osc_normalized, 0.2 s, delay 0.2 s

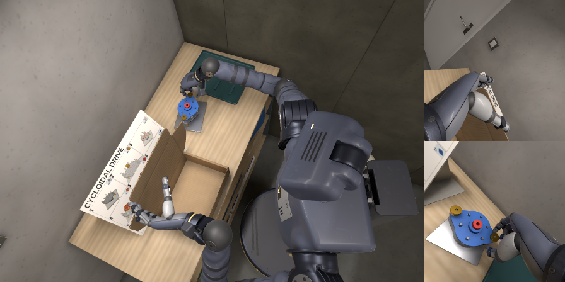R 462 -520 107, 1 0 -100, 99 -15 1, 21, tips 15 24 124, 16 75 126, 6 43 74, -10 40 66, -22 39 59. L 492 9 447, 54 -84 -5, -80 -53 27, 96, tips 15 12 123, 21 -106 124, 4 -106 125, -13 -107 122, -28 -104 102. Base. Camera 232 179 1198, 11 -39 -91, -99 -3 -11

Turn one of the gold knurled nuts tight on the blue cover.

[-0.040, -0.043, 0.000, 0.000, 0.000, 0.000, 0.64, 0.000, 0.000, 0.000, -0.003, -0.011, 0.000, 0.000, 0.000, 0.000, 0.000, 0.000, 0.000, 0.000, 0.000, 0.000, 0.000, 0.000, 0.000, 0.000, 0.000, 0.000, -1.00, 0.000, 0.000, 0.000, 0.000, 0.000, 0.000, 0.000, 0.000, 0.000, 0.000, 0.000, 0.000, 0.000, 0.000, 0.000, 0.001, 0.000, -0.001]
